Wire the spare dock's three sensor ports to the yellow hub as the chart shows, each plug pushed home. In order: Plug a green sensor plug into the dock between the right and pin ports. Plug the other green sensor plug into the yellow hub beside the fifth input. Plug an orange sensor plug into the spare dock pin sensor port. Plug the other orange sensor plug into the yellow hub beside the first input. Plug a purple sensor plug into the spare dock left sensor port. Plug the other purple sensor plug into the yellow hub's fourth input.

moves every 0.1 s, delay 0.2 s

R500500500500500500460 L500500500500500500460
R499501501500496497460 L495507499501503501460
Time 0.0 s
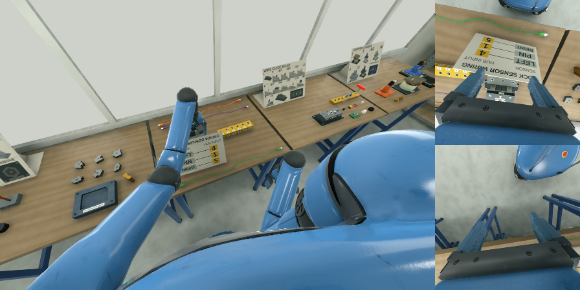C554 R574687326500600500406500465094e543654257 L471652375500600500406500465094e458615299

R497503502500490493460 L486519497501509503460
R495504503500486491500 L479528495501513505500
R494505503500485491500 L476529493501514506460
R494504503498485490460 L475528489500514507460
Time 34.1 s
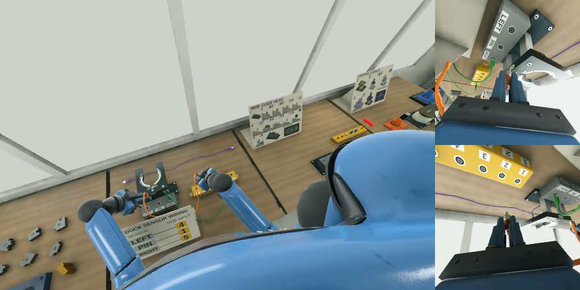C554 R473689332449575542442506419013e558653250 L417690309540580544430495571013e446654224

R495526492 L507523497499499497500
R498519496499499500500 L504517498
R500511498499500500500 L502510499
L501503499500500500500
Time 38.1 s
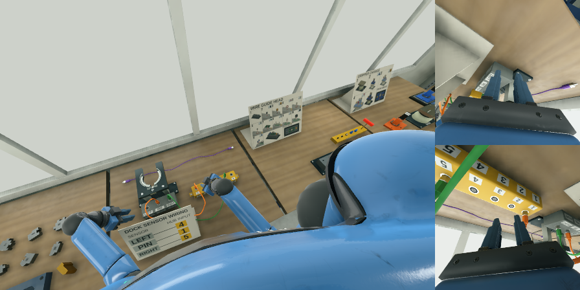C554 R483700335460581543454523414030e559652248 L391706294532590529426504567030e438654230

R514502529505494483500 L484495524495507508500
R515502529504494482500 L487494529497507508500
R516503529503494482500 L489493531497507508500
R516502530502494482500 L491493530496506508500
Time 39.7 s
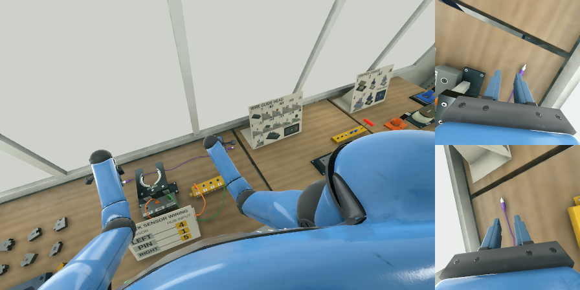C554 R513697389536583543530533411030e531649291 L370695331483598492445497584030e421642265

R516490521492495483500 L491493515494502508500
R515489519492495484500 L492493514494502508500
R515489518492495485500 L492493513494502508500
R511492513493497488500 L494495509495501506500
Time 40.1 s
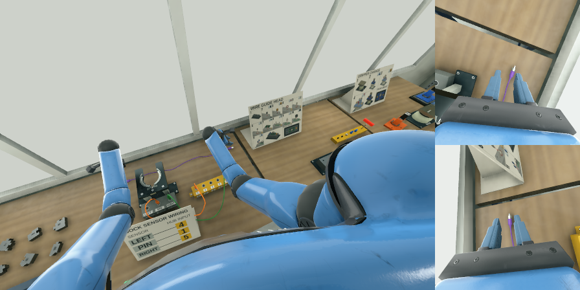C554 R521692399553576537543513411030e525642304 L366692338471594484448499585030e419635275

R504496506
R501498501500499499500 L500499500
R500499498
hold
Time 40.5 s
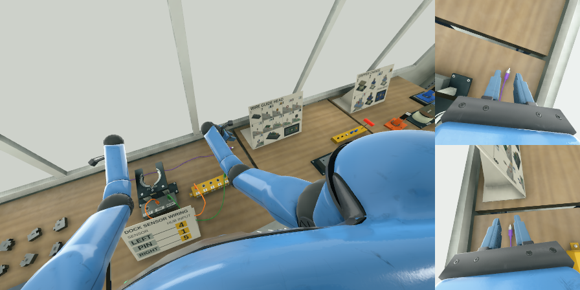C554 R524690403562571533548500412030e522636312 L364691341464591478449500586030e418630281

hold
hold
hold
R500501501
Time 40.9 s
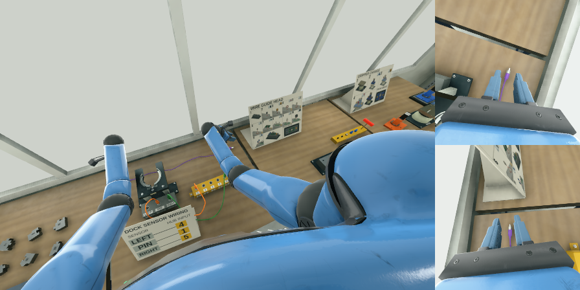C554 R524690403562571534548500412030e522637312 L364691342464591479449500586030e418630282

hold
hold
hold
R500502499 L500502500
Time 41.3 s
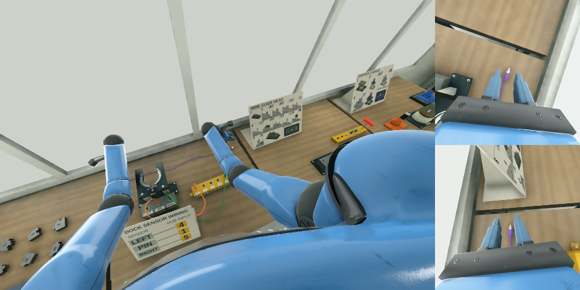C554 R524690403562571534548500412030e522637312 L364691341464591479449500586030e419630282

R500508500e499508501 L500508500e501509500
R500517500e499517501 L500516500e501518500
R500523500e500521501 L500523499e501522500
R500525500e499519501 L500526500e500520501
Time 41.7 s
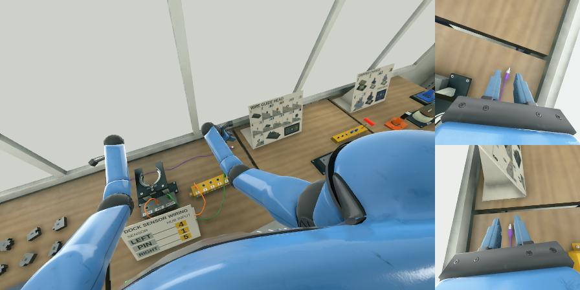C554 R524691403562571534548500412030e522636312 L364691342464591479449500586030e418630282

R500522500e499519501 L500523500e500519501
R500519500e500519501 L500519500e500520500
R500517499e500520500 L500516500e501521500
R500512499e500520499 L500511499e501520499
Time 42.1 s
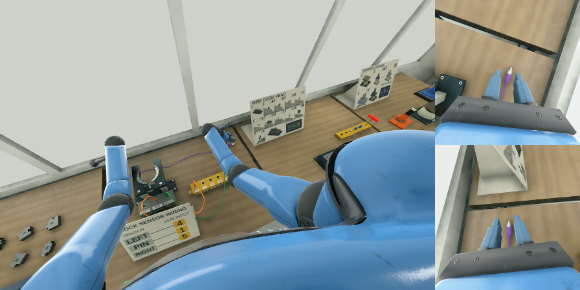C554 R524692403562571534548500412030e522635312 L364693341464591479449500586030e419629282

hold
L500500500
hold
hold
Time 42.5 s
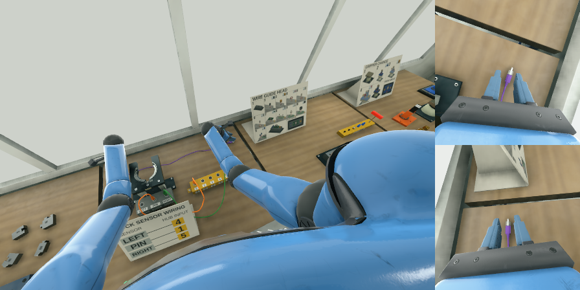C554 R524690403562571534548500412030e522637312 L364691341464591479449500586030e419630281

hold
R499510503 L499511502
R497520505 L498521505500500501500
R497522504 L498523504
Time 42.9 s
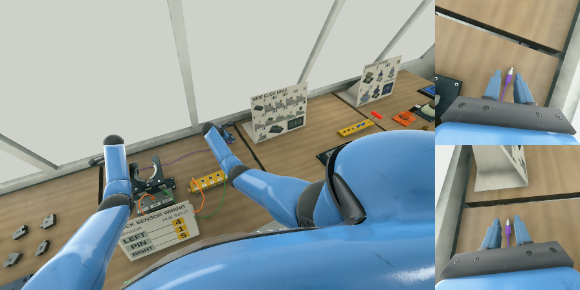C554 R524691404562571534548500412030e522637312 L364691342464591479449500586030e418630282

R498520501 L499520502
R500515500 L500516500
R501511499 L501511499
L501505499
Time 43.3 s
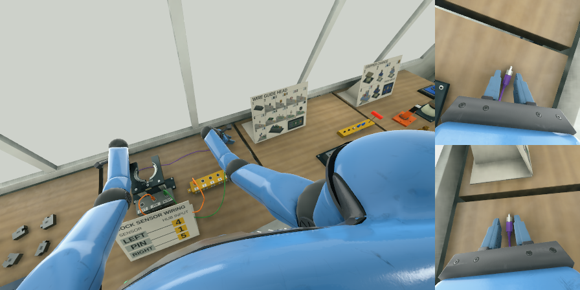C554 R524700404562571534548500412030e520633316 L363701343464591478449500586030e417626285

R500501499
hold
hold
hold
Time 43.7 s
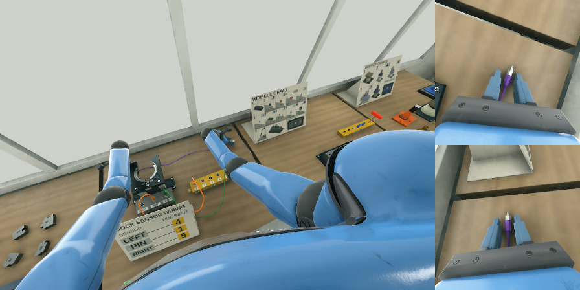C554 R524702404562571534548500412030e520632317 L363703343463591479449500586030e417625286

R500500500
R500500500500500500470 L500499500500500500470
hold
L500500500
hold
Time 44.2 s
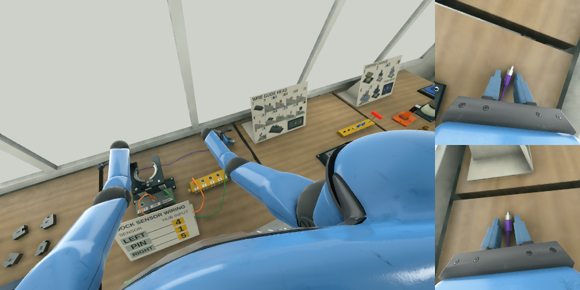C554 R523702405562571534548500412030e520632317 L363703343464591479449500586030e417625286

hold
hold
R499494501501501501500 L499494501501500500500
R497485503503502503500 L496483504503499499500
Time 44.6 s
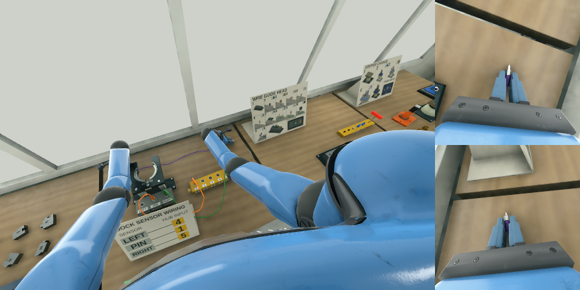C554 R523702405562571534548500412013e519632317 L363703343464591479449500586013e416625286

R494477505506502506500 L493473507507498499500
R491474506510503509500 L489467509511497498500
R490475506512504511500 L488467509513496498500
R489477505513505513500 L489469510513496498500
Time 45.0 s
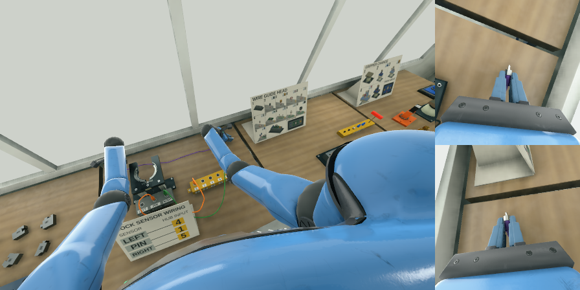C554 R521695406558573537545509411013e521634314 L361695345465593485447494585013e417628283

R490478505513505513500 L490472509513496497500
R492479505512505513500 L491472508514497497500
R494480503512505513500 L492473506514497498500
R495479502512505514500 L494474504514498497500
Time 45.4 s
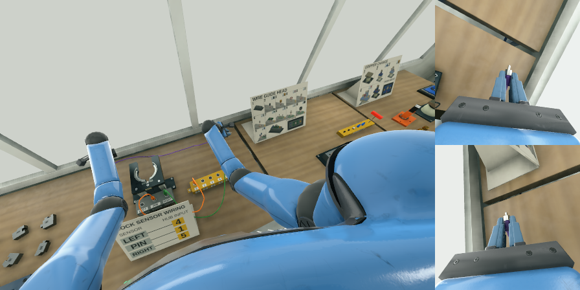C554 R516684409545575549533537413013e524640308 L356680350470595505441477578013e414631278

R497480500511505514500 L497476502513498496500
R499480499511506514500 L500478500513498496500
R501481497511507514500 L503481498512498495500
R504483495510507514500 L506483497511499494500
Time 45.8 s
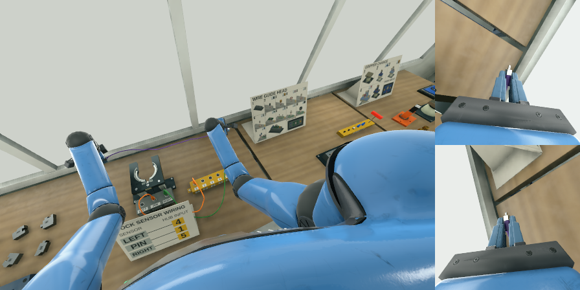C554 R515676409535574558518555419013e527643304 L354670351474594522438466571013e413633275

R507485493509508514500 L510487493510500493500
R508486491509508514500 L513490490510500492500
R509487487509508514500 L515493485509500491500
R511489483508509515500 L517495480507501490500
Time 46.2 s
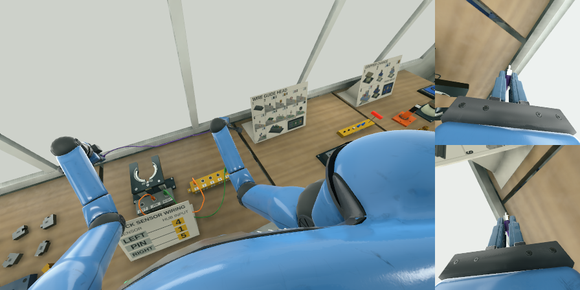C554 R517669407526571565495569427013e531646298 L358664349482591537433461564013e413637268

R511489478508508515500 L518498474505502490500
R510489474507508515500 L519499468505503490500
R508489470507508516500 L519502463504503489500
R507489466507507516500 L518505459502503489500
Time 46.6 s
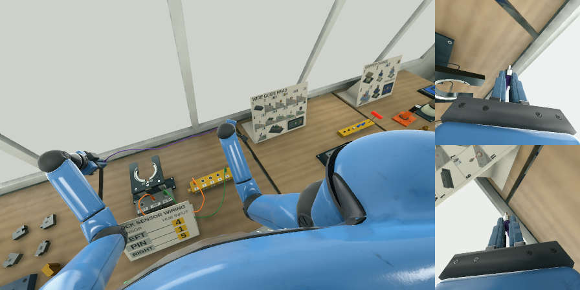C554 R521664398519567571470573439013e536650288 L365662339496588546429465561013e415643259

R504489463505506517500 L516510457500502489500
R500490461504505517500 L512516455499501488500
R496493460503504517500 L508523455499499486500
R491496459501503518500 L505530456498498485500
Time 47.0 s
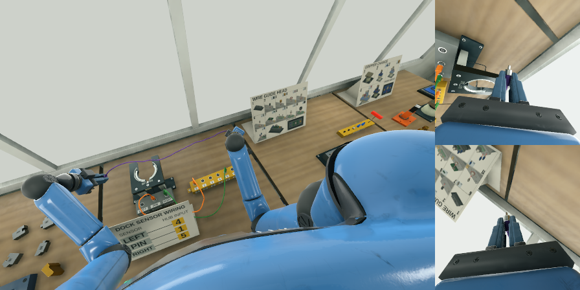C554 R523659383509564576446567450013e542654272 L372665321512586549426475562013e420648247

R487500461499502518500 L505533461499497484500
R483505463497500518500 L509532469501496483500
R481509467496500517500 L515526478503497485500
R481511472495500515500 L521517488506498487500
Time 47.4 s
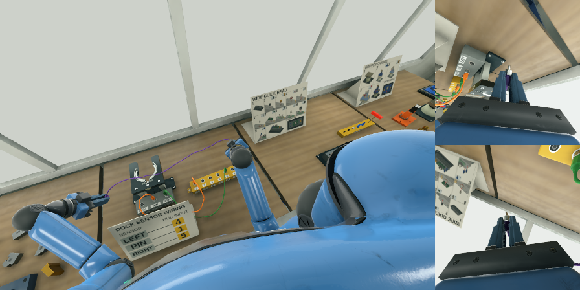C554 R519658365495564576428550453013e549654256 L375678303530582549420494560013e424651238

R481515474494499515500 L528508496509500488500
R480520475493500515500 L536499503512502489500
R479525476492500515500 L541493507514503489500
R480529477491500514500 L543490509515503490500
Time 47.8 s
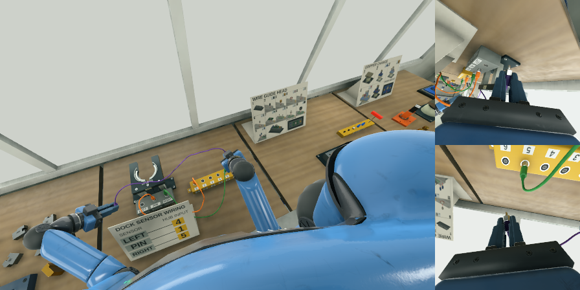C554 R510663352479567571418528450013e555652244 L386684299545568558419504558013e431653232

R484531480492501512500 L538491508514503492500
R488531485493501509500 L530498506511503493500
R492528490495500506500 L520505504508502495500
R496524495498500503500 L511510502504501498500
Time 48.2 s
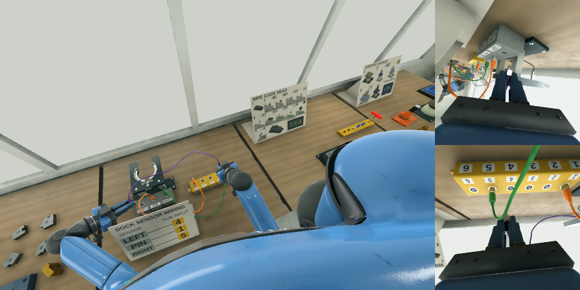C554 R502676343467570563414505449013e560650238 L403681302556548568422502563013e441654227

R499516498 L504510501
R500506499 L501505500501500500500
L500501500
L500500500500500500500
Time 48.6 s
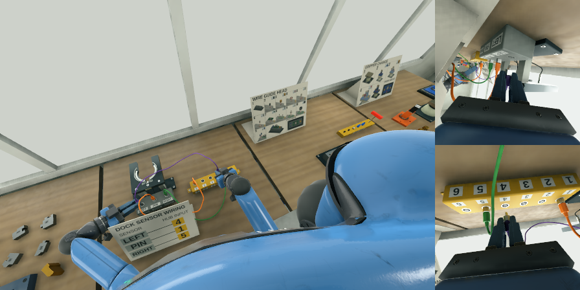C554 R501685341464570561414500449013e561649236 L408684303558542569423501564013e445654226

hold
hold
hold
R500499500
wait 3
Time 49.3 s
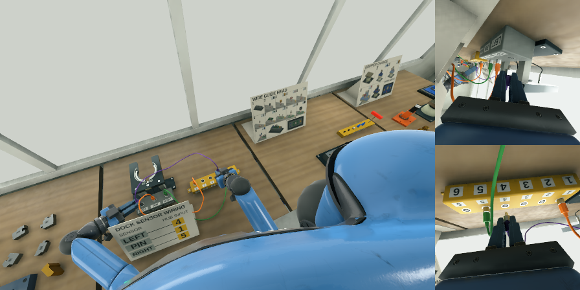C554 R501685341464570561414500449013e561649236 L408685303558542570423501564013e445654226

R501502500499500501500 L500502500501500501500
R501505499 L500504500
R500506499 L500506500501500501500
R500506500 L500506500
R500507500 L500506499
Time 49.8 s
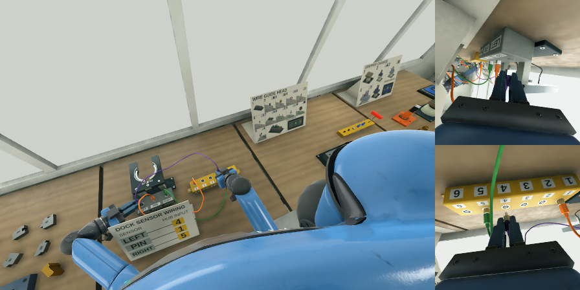C554 R501686341464571561414499449013e561649235 L408686303558542570423499564013e445654226

R500508500 L500507500
R500508500 L500508500
R501509499 L500509500
R501512499 L500512500
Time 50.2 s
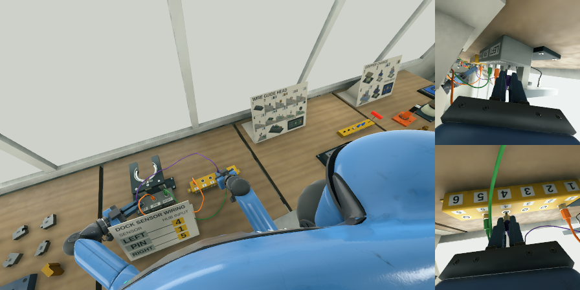C554 R501689341464570561414499449013e561649235 L408688303558542570423499564013e445654226

R500515500 L500515500
R500515500
R500509500
R500504500 L500505501
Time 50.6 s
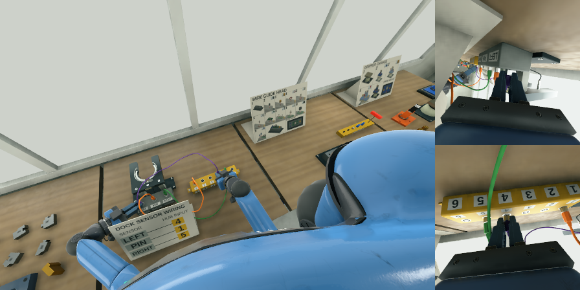C554 R500691342463569562414499449013e561649236 L407691304558540571423498564013e443654227

R500499500 L500499501
R500498499 L500498500
hold
hold
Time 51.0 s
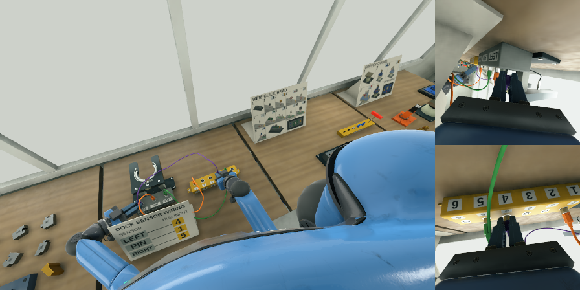C554 R501691341463570561414499449013e561649235 L408691303558541570423499564013e444654226

hold
R500499499 L500499499500500500500
hold
hold
hold
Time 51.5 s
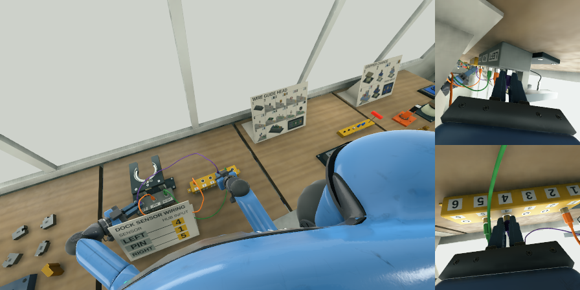C554 R501691341464571561414499449013e561649235 L408691303558543570423499564013e445654225

R501499499500500500517 L500499499500500500517
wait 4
R500500499
R500499499 L498498497
R501495498 L491494491
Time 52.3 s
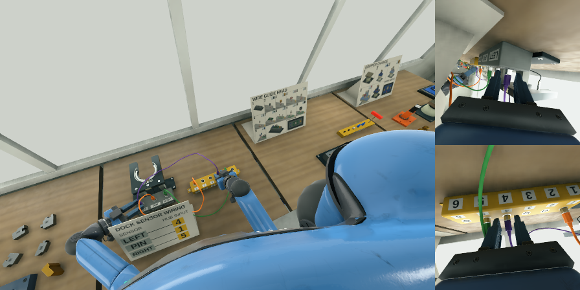C554 R501691341464571561414499450030e561649235 L408690303558543570423499564030e444654226

R502490497 L484489487
R503487496 L482486489
R503484495 L483483495
R504481495 L483479507
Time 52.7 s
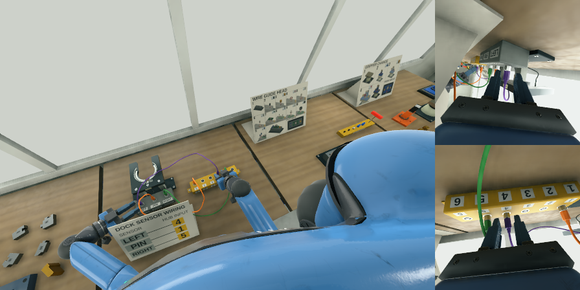C554 R501689340464571561414499449030e562648234 L404688299557543570423499564030e443654226

R505476496 L484475517
R506471497 L484469523
R507467499 L484466526
R509463501 L486465526
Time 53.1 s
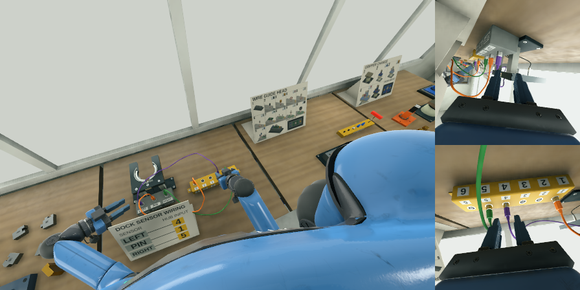C554 R503680338464571561414499449030e562647233 L396679302558543570423499564030e436654229

R509462502 L489467523
R508465503 L493472519
R507474504 L496479514
R504487503 L498489507501500500500
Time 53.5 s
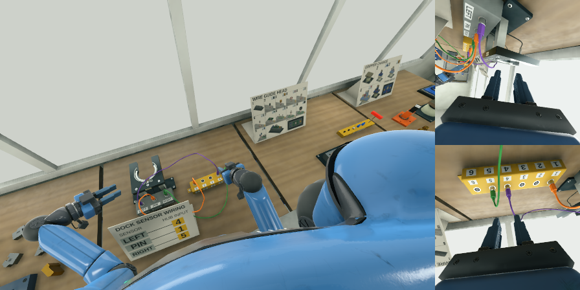C554 R507664338464571561414499449030e559648233 L390664312558543570423499564030e426652235

L499497502
hold
hold
hold
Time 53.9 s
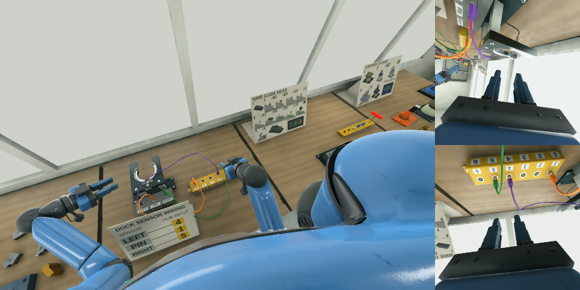C554 R509657339464571561414499449030e556649236 L389658316558542570423499564030e423651237

hold
hold
hold
hold
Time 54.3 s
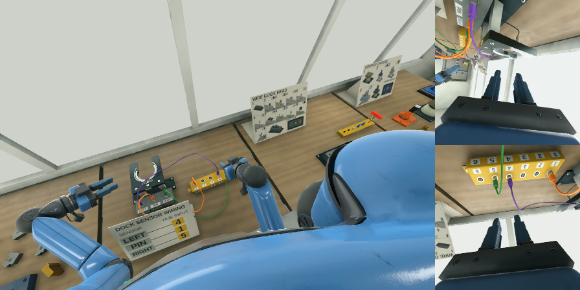C554 R509657339464571561414499449030e556649236 L389658316558542570423499564030e423651237

hold
hold
hold
hold
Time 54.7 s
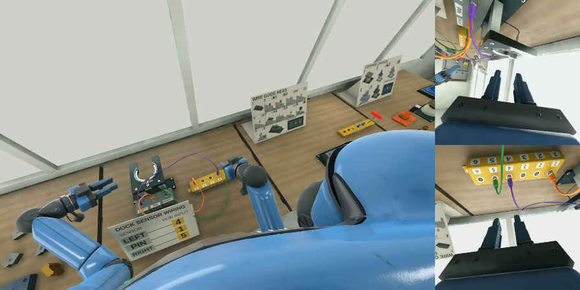C554 R509657339464571561414499449030e556649236 L389658316558542570423499564030e423651237

done
